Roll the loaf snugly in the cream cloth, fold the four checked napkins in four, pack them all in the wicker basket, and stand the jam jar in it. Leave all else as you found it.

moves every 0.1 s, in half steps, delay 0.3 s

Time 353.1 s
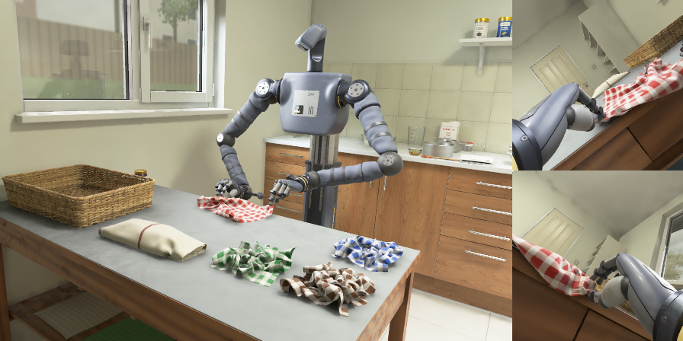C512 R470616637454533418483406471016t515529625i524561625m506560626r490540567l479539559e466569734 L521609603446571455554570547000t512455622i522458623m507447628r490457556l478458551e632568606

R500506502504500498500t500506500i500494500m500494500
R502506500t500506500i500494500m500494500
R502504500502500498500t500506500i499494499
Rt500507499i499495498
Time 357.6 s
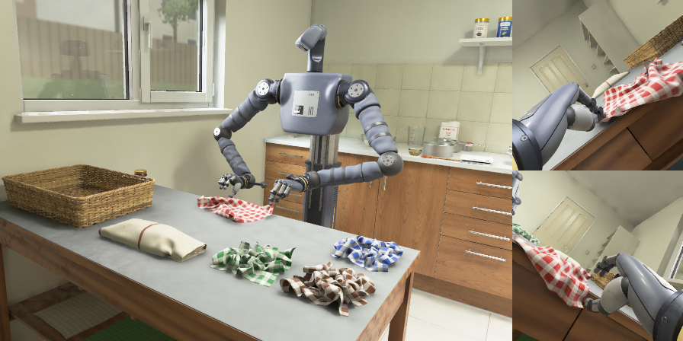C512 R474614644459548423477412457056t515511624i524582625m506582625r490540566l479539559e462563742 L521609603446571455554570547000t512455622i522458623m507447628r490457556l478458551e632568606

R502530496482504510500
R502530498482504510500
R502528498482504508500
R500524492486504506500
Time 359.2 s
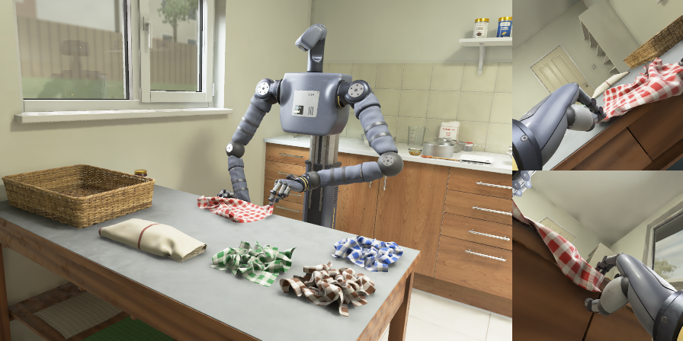C512 R470626635449517416491402485057t515511624i524583625m507583625r490540566l479539560e479579723 L521609603446571455554570547000t512455622i522458623m507447628r490457556l478458551e632568606

R502486502
R502488504
R502488506i500501500
R504486506
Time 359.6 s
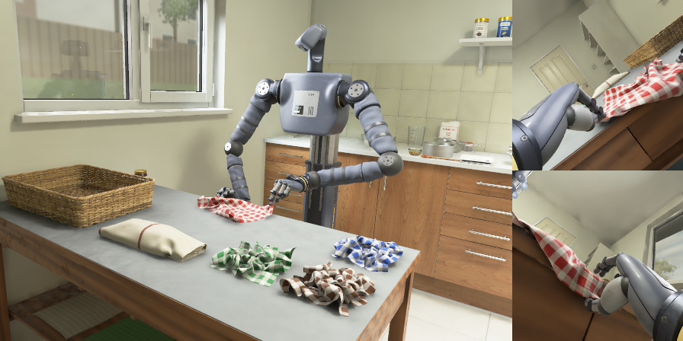C512 R470623635449518416491402485055t515511624i523581626m506582625r490540566l479539560e477577724 L521609603446571455554570547000t512455622i522458623m507447628r490457556l478458551e632568606

R504482506
R504478506
R504476506
R502478504
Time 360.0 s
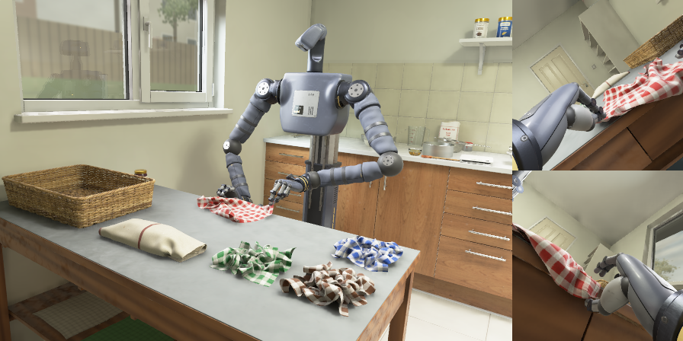C512 R471620636449518416491402485056t515511624i523582625m506582625r490540566l479539560e475576727 L521609603446571455554570547000t512455622i522458623m507447628r490457556l478458551e632568606

R502480502
R500484500
R500488500
R500492498
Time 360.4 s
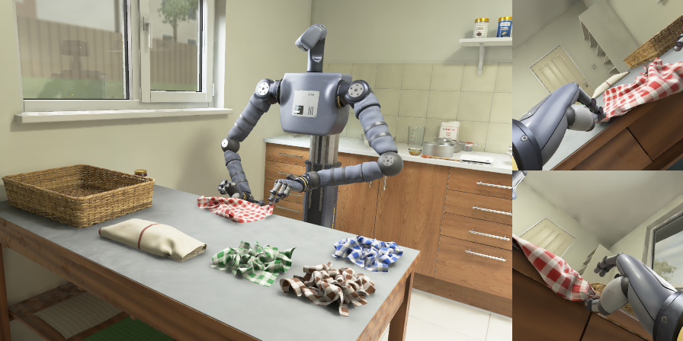C512 R472616637449518416491402485056t515511624i523582625m506582625r490540566l479539560e472574730 L521609603446571455554570547000t512455622i522458623m507447628r490457556l478458551e632568606

R500494498
hold
hold
hold
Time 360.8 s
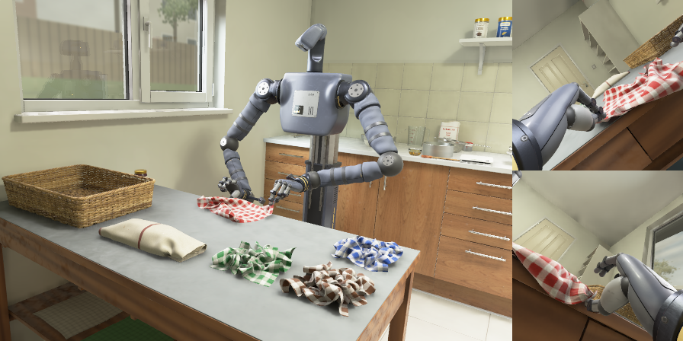C512 R472612637449518416491402485056t515511624i523582625m506582625r490540566l479539560e471573731 L521609603446571455554570547000t512455622i522458623m507447628r490457556l478458551e632568606

Rt500506500i500495500m500495500
hold
Ri500495500m500495500
Rt500504500i500495500m500495500
Rt500504500m500495500
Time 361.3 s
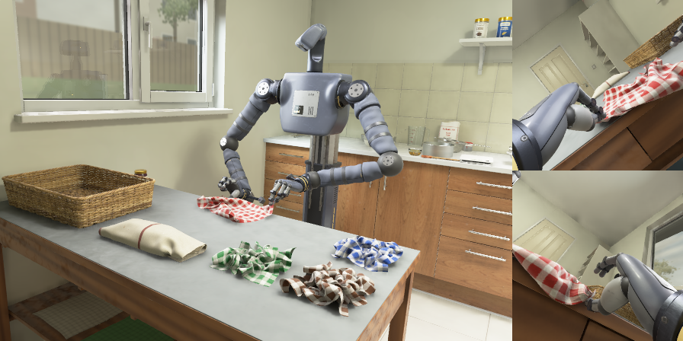C512 R472612637449518416491402485050t515514624i523579625m506579625r490540566l479539560e471573731 L521609603446571455554570547000t512455622i522458623m507447628r490457556l478458551e632568606

Ri500496500m500495500
Rt500503500i500496500m500495500
Rt500503500i500496500m500495500
Rt500503500i500496500m500495500
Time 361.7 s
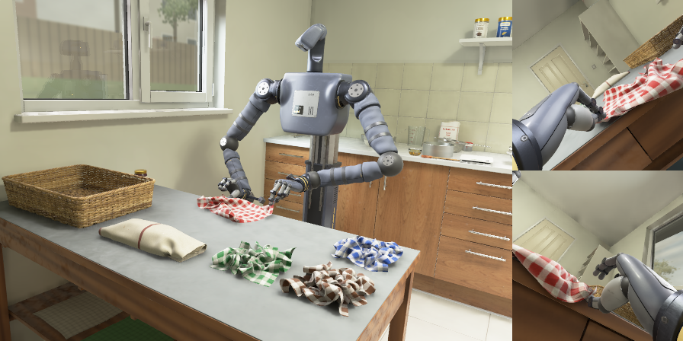C512 R472612637449518416491402485039t515519624i523574625m506573625r490540566l479539560e471573731 L521609603446571455554570547000t512455622i522458623m507447628r490457556l478458551e632568606

Rt500503500i500496500m500495500
Rt499503500i500496500m500495500
Rt499503500i500496500m500495500
Rt500503500i500496500m500495500
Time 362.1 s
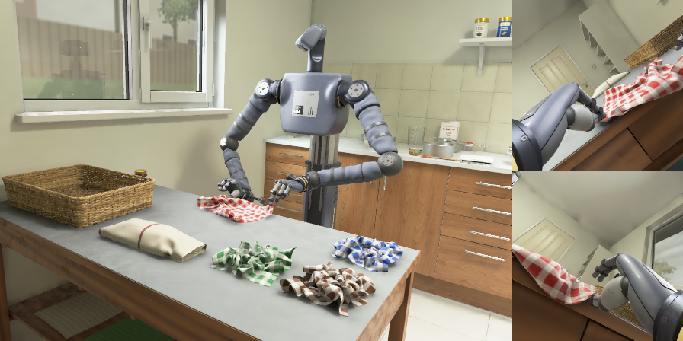C512 R472612637449518416491402485031t516522624i523569625m506568625r490540566l479539560e471573731 L521609603446571455554570547000t512455622i522458623m507447628r490457556l478458551e632568606

Rt500504500i500496500m500495500
Ri500496500m500495500
Rt500504500i500496500m500495500
Rt500504500i500496500m500495500
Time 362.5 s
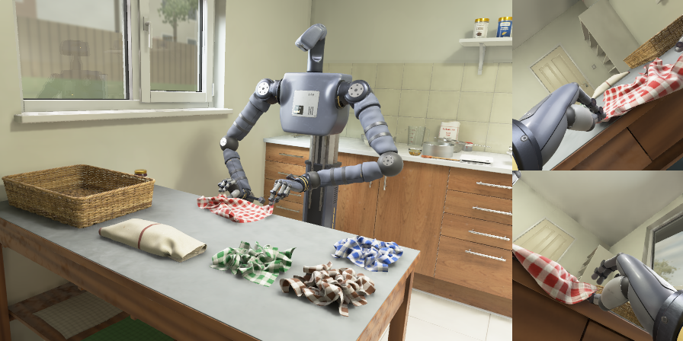C512 R472612637449518416491402485021t515526624i523564625m506561625r490540566l479539560e471573731 L521609603446571455554570547000t512455622i522458623m507447628r490457556l478458551e632568606

Rt500504500i500496500m500495500
Rt500504500i500496500m500495500
Rt500504500i500495500m500495500
Rt500504500i500495500m500495500
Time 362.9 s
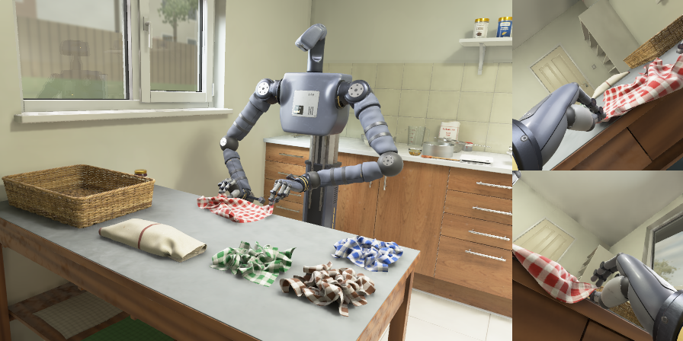C512 R472612637449518416491402485011t515530624i523559625m506554625r490540566l479539560e471573731 L521609603446571455554570547000t512455622i522458623m507447628r490457556l478458551e632568606

Rt500504500i500495500m500496500
Rt500504501i500495500
Rt500504500i500495499
Rt500506500i500495499
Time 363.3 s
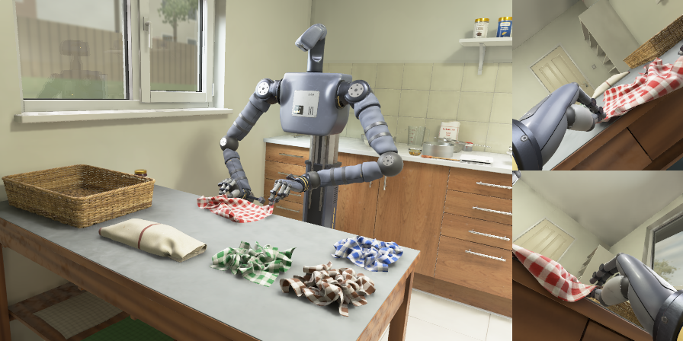C512 R472612637449518416491402485001t515535624i524553626m506548626r490540566l479539560e471573731 L521609603446571455554570547000t512455622i522458623m507447628r490457556l478458551e632568606

Rt500507499
Rt500508499
Rt501511497i498496499m499495497l500500499
Rt502525490i496489496m498488493r500500497l500500498
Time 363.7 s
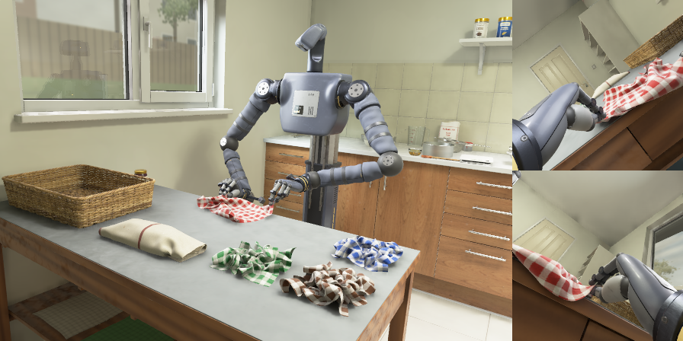C512 R472612637449518416491402485000t515537625i524549625m507548626r490540566l479539560e471573731 L521609603446571455554570547000t512455622i522458623m507447628r490457556l478458551e632568606

Rt505538480i493482491m497481487l501500497
Rt506541477i493481490m497480486r500500497
Rm497481487r500500497l501501497
hold
Rr499500497l500500498
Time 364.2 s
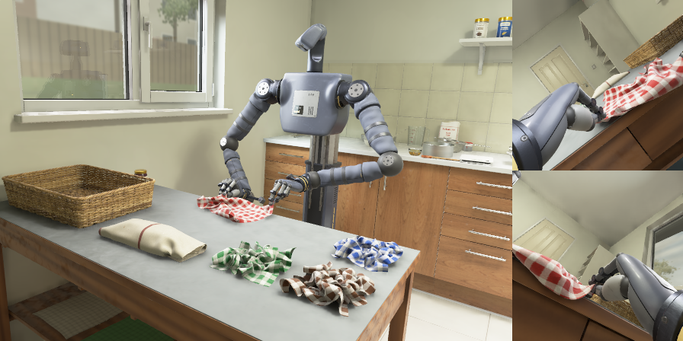C512 R472612637449518416491402485000t515540625i525549625m506548626r490540565l479539559e471573731 L521609603446571455554570547000t512455622i522458623m507447628r490457556l478458551e632568606

Rr499500497l500500498
R500496502502500498500l500500498 L502496500
R502490502508498496500r500501497l500501498e480484508 L504492500502504498500
R502484504516494492500l500501498 L510486500504506494500
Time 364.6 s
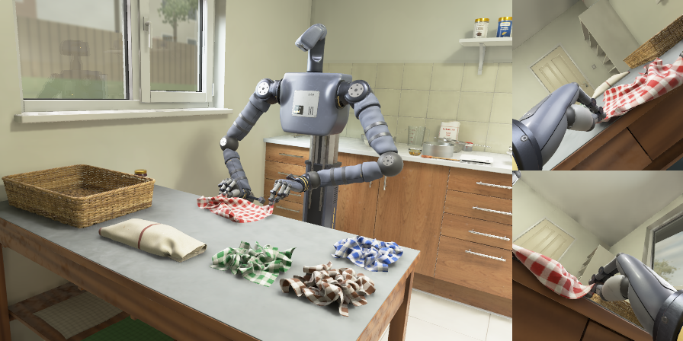C512 R472612637449518416491402485000t515541625i524549625m506547626r490540561l479540555e471573731 L521609603446571455554570547000t512455622i522458623m507447628r490457556l478458551e632568606

R504476504524490487500 L514478498506506492500
R506472504528488487500r500501499l500501499 L516474498506508492500
R508470504530486485500l500501499 L516474498506508492500
R508470504530488485500r500501499 L516474498506508490500m496525484
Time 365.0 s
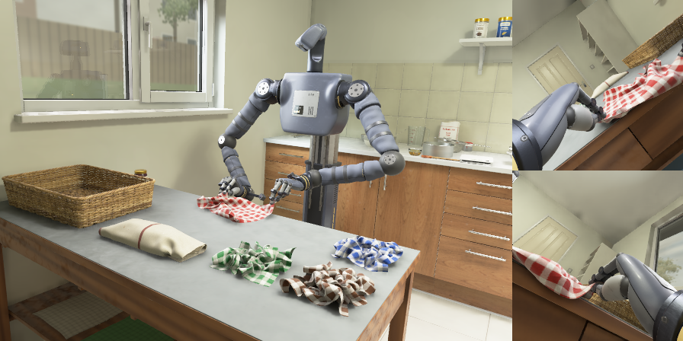C512 R472611637451525416488403479000t515542624i524549625m506547626r490541558l478541552e467570733 L522608603447573457556568546000t512455622i522458623m507447628r490457556l478458551e634566604

R506470504528488485500r500501499 L516474498506508490500i495512493
R508472504528488487500 L518476498508508490500
R508474504528488489500 L518478498508508490500
R508476506528488489500 L518480498508508490500
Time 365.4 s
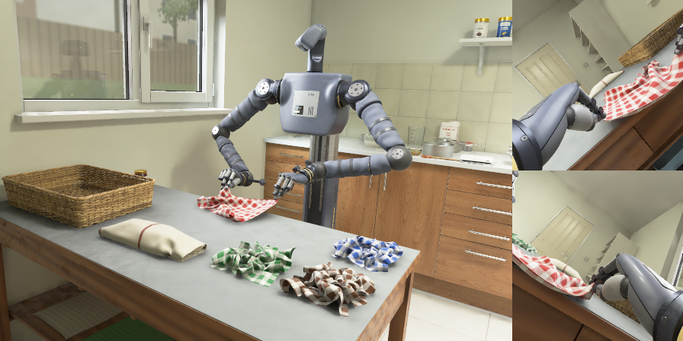C512 R474606638461545419482410459000t515542624i524549625m506547626r490542557l478542551e458559741 L526603603449578462562563546000t512455622i522458623m507447628r490457556l478458551e638561600

R510478506526488491500 L518484500508506488500
R510480504526490493500 L520484500508506488500
R510480504526490493500 L520484500508506486500e510464480
R510480506526490493500 L520486500508504486500e508466482
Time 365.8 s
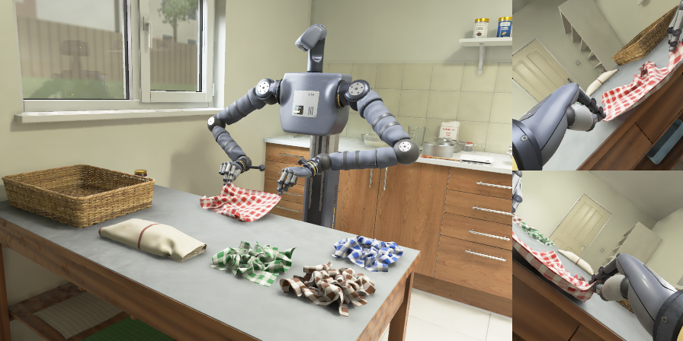C512 R476601639473564428478423440000t515542624i525549625m506547626r490542556l478542551e452549746 L529598602454583470570556545000t511455622i522458622m507447628r490457556l478458551e643554596

R510482506526490495500 L518486500508504486500e508468484
R510482506526490495500 L518486500508506486500
R510482504526490493500 L520486500508506488500
R510482504526490493500 L520486500508506488500
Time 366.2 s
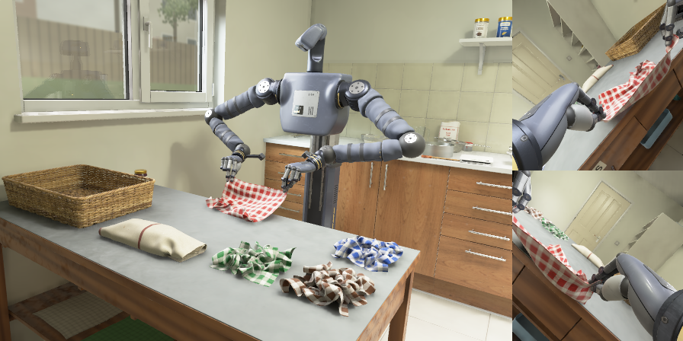C512 R479597641483580442480439423000t515543624i525549625m506547626r490542556l478542551e448541748 L534595603462590477577545545000t511455622i522458623m507447628r490457556l478458551e645547593

R510482504526488493500t505537478 L520486500508506486500
R508482506526490493500 L520486500508504486500
R510482506526490493500 L520486500506504486500
R508484504524492493500 L518488500506506488500
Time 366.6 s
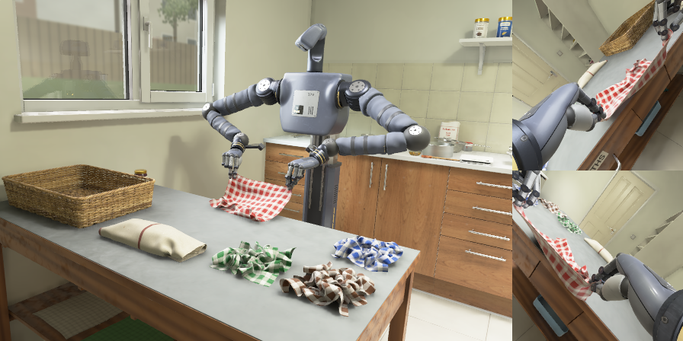C512 R482593642490590457485456412000t515543624i525550625m506547626r490542556l478542551e445534747 L539592603470594484583534544000t511455622i522458623m507447628r490457556l478458551e647540590

R506488504520494496500 L514490500506504490500
R502494504514496498500 L510494498
R498498502506498500500t505536479i492479490 L506498498
Lt508469482
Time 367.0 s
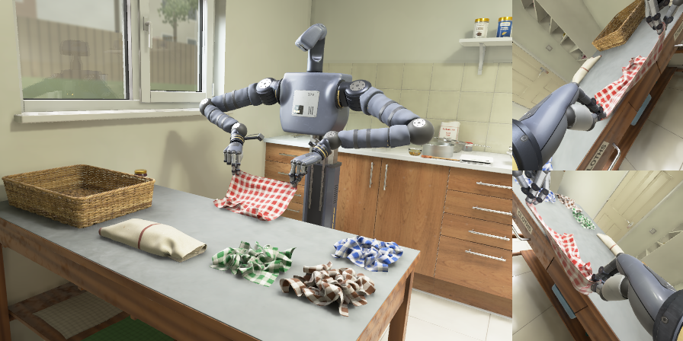C512 R484589644497596473490473404000t515543624i525550626m506548626r490542556l478542551e442529744 L543589603479597490587524542000t511453622i522457623m507447628r490457556l478458551e649534588

hold
hold
hold
hold
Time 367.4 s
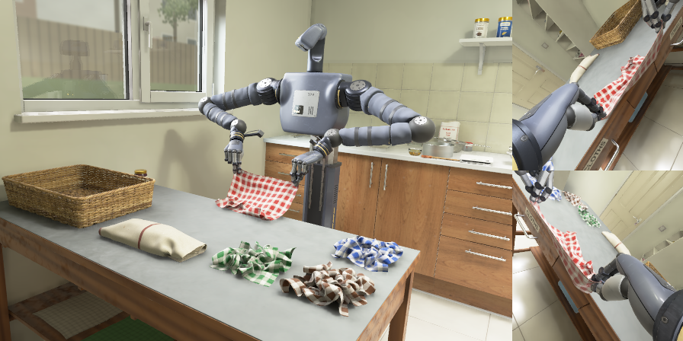C512 R485588644499598479492479403000t515543624i525551626m506547626r490542556l478542551e441527742 L544589604481598491588521542000t512453622i522457623m507447628r490457556l478458551e649533588

R496498502e498490498 L502496498
R496490502e498482498 L502486498e500482498
R496478502e500472500 L502476496e500470498
R496466502e500464500 L502466496e502462500
R496456502e500458502 L502456498e502456500
R496450502e500454502 L502446498e502452500
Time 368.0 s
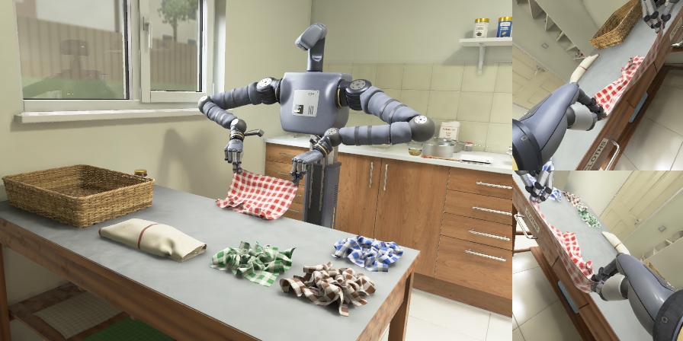C512 R485587644499598479492479403000t515543624i525551626m506547626r490542556l478542551e441526742 L544587604481598491588521542000t512453622i522457623m507447629r490457556l478458551e649531588

R496454502e500454502 L502452498e502454500
R496460500e500458500 L502458496e502456500
R494462500e500460500 L502460496e502458500
R494464500e500462502 L502462496e502462502
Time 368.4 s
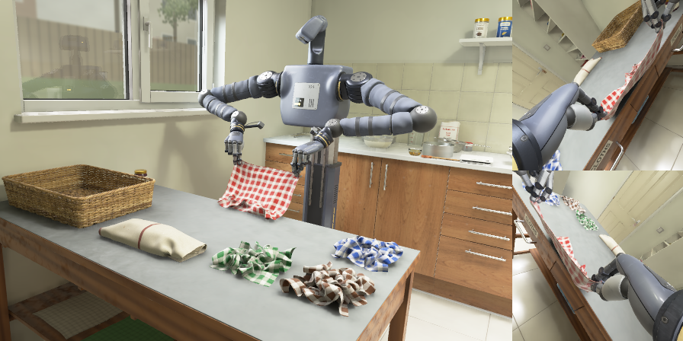C512 R485577644499598479492479403000t515543624i525551626m506547626r490542556l478542551e441517742 L544578604481598491588521542000t512453622i522457623m507447629r490457556l478458551e649522587

R496466502e500462502 L502466498e502462502
R496464502e500460500 L502462498i494514492e500460502
R496460502e500458500 L500458498e502458500
R496464502e500460502 L500460496e502458500
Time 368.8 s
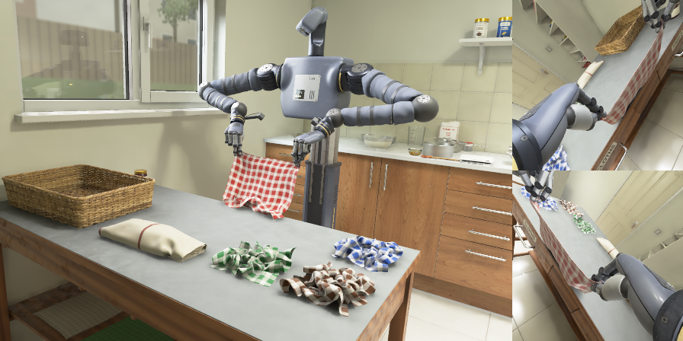C512 R485568644499598479492479403000t515543624i525551626m506547626r490542556l478542551e441508742 L544568604481598491588521542000t512453622i523457623m507447629r490457556l478458551e650513587

R496464500e500460502 L500462496e502460500
R496464500e500460500 L502462498e502460502
R496460502e500458502 L502460498e502458500
R496462502e500460502 L502460496e502458500
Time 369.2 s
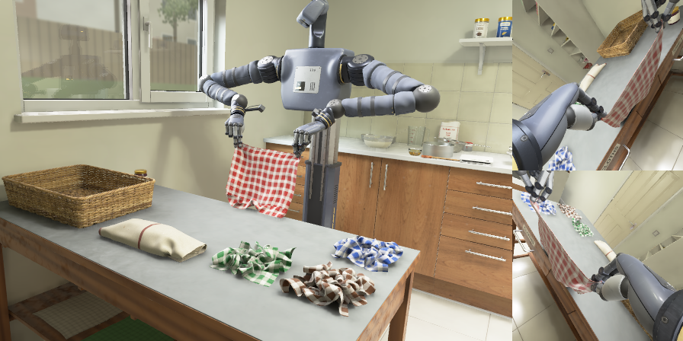C512 R485561644499598479492479403000t515543624i525551626m506547626r490542556l478542551e441499742 L544561604481598491588521542000t512453622i523457623m507447629r490457556l478458551e650505587

R494464502e500462502 L502460496e502460500
R494468500e500464500 L500466498e502464502
R496468500e502462500 L500466498e500462502
R496470502e502462500 L502468498e500460502
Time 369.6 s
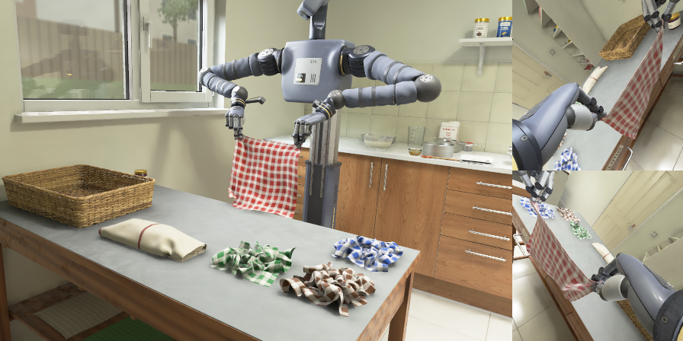C512 R485552644499598479492479403000t515543624i525551626m506547626r490542556l478542551e441490742 L544552604481598491588521542000t512453622i523457623m507447629r490457556l478458551e650496587

R496478502e502470500 L502478498e502470502
L502490498
hold
hold
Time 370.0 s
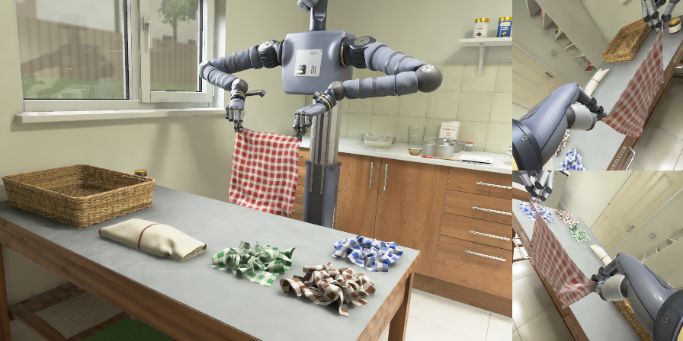C512 R485543644499598479492479403000t515543624i525551626m506547626r490542556l478542551e441482742 L544543604481598491588521542000t512453622i523457623m507447629r490457556l478458551e649488587

hold
hold
R496500502
hold
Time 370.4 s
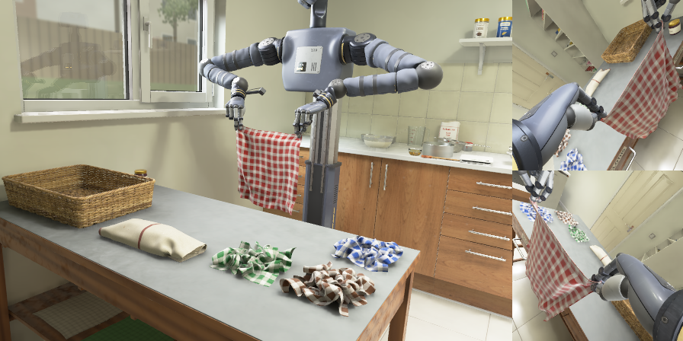C512 R485542644499598479492479403000t515543624i525551626m506547626r490542556l478542551e441481742 L544542604481598491588521542000t512453622i523457623m507447629r490457556l478458551e649486588

hold
hold
hold
hold
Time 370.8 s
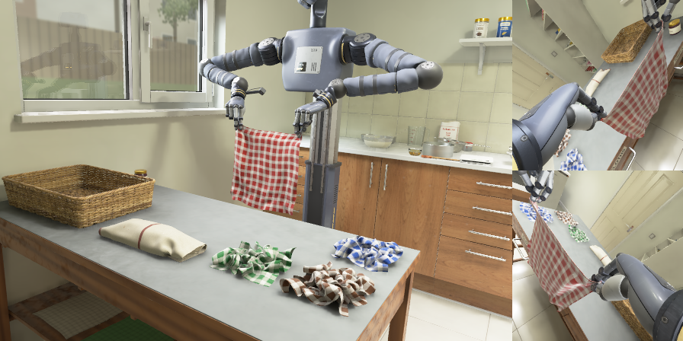C512 R485542644499598479492479403000t515543624i525551626m506547626r490542556l478542551e441481742 L544542604481598491588521542000t512453622i523457623m507447629r490457556l478458551e649486588

hold
hold
hold
hold
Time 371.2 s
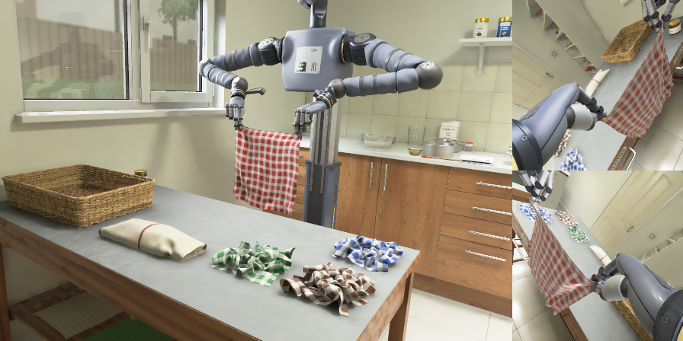C512 R485542644499598479492479403000t515543624i525551626m506547626r490542556l478542551e441481742 L544542604481598491588521542000t512453622i523457623m507447629r490457556l478458551e649486588

hold
hold
hold
hold
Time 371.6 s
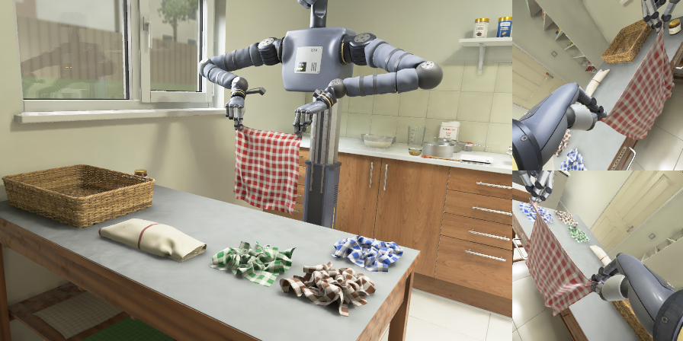C512 R485542644499598479492479403000t515543624i525551626m506547626r490542556l478542551e441481742 L544542604481598491588521542000t512453622i523457623m507447629r490457556l478458551e649486588

hold
hold
hold
hold
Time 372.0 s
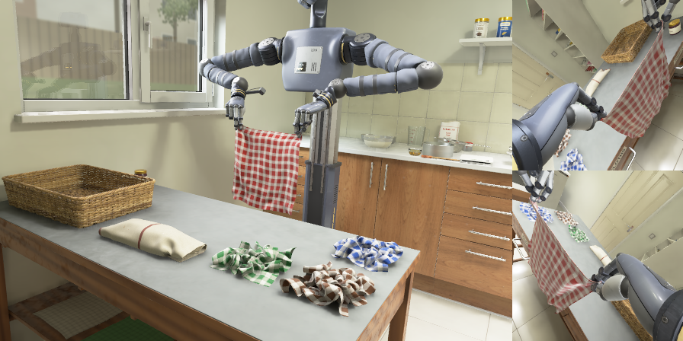C512 R485542644499598479492479403000t515543624i525551626m506547626r490542556l478542551e441481742 L544542604481598491588521542000t512453622i523457623m507447629r490457556l478458551e649486588

hold
hold
hold
hold
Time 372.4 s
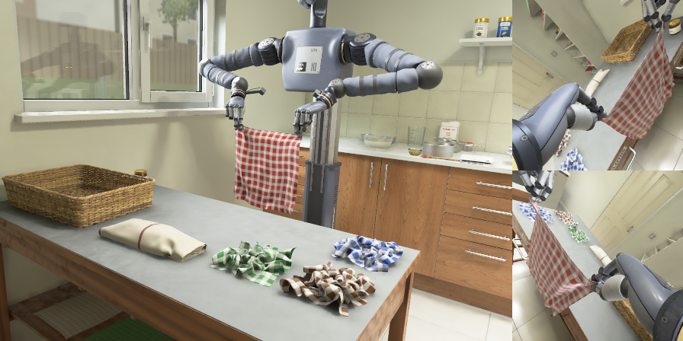C512 R485542644499598479492479403000t515543624i525551626m506547626r490542556l478542551e441481742 L544542604481598491588521542000t512453622i523457623m507447629r490457556l478458551e649486588

hold
hold
hold
hold
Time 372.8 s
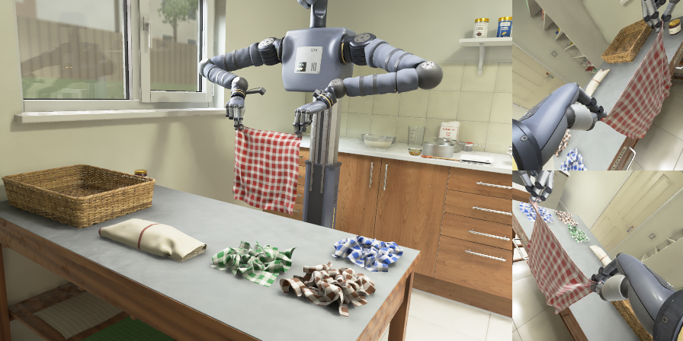C512 R485542644499598479492479403000t515543624i525551626m506547626r490542556l478542551e441481742 L544542604481598491588521542000t512453622i523457623m507447629r490457556l478458551e649486588

hold
hold
hold
hold
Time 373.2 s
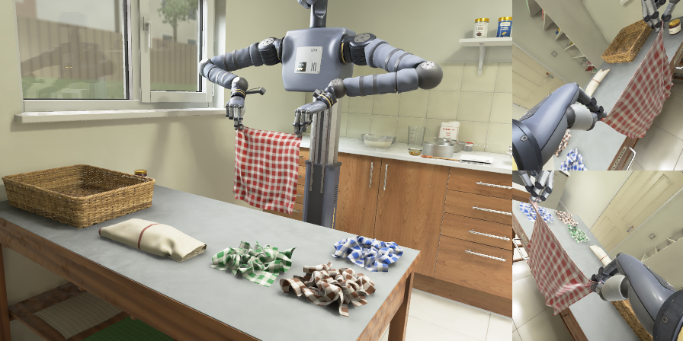C512 R485542644499598479492479403000t515543624i525551626m506547626r490542556l478542551e441481742 L544542604481598491588521542000t512453622i523457623m507447629r490457556l478458551e649486588

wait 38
L502502496
R496508500 L502508496
R496518500e500516500 L502518498e500514500
R496530502e500528502 L502528498e500528500
R494538502e500538502 L500536498e502538500
R494544502e500542502 L500544498e502542502
R496554502e502546500 L502552498e502546502
